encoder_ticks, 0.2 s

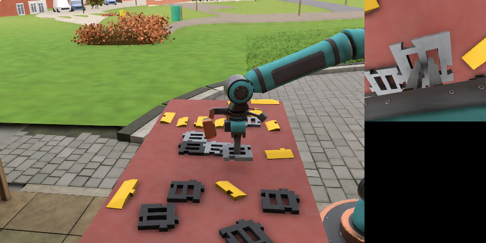R joints -21 0 110 0 71 9, 601 203 870, 0 0 -100, -20 98 0, 13. Base. Camera 468 1278 1407, 27 -89 -37, -96 -28 -4
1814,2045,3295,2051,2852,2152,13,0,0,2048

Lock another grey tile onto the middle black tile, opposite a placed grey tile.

1844,2121,3212,2047,2855,2152,0,0,0,2048
